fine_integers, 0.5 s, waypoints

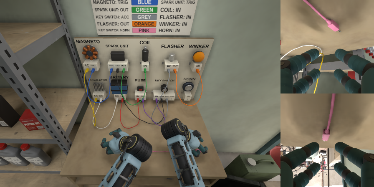R 445 -273 874, 9 -69 -72, 99 13 0, 23, tips 19 -20 131, 19 19 131, -19 19 131, -19 -20 131. L 456 134 905, 49 59 -64, -77 64 0, 23, tips 19 19 131, 19 -20 131, -19 -19 131, -19 19 131. Base. Head 0 41. Camera 137 -1 1460, 75 0 -66, 0 -100 0
44516,-27296,87439,16351,18657,-6630,2284,1882,-1966,13124,1857,1938,13132,-1857,1887,13069,-1857,-1950,13096,45565,13407,90474,-9832,20925,4523,2323,1863,1950,13117,1857,-1994,13091,-1857,-1926,13119,-1857,1904,13091,0,0,0,9,7138

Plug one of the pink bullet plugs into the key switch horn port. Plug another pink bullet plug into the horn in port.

44562,-27276,87439,16348,18658,-6637,2322,1882,-2043,13102,1857,2017,13142,-1857,1915,13077,-1857,-1976,13104,45095,14185,87401,-12157,21062,4944,2315,1861,2024,13123,1857,-1986,13085,-1857,-1890,13115,-1857,1925,13098,-3,0,-4,26,7126
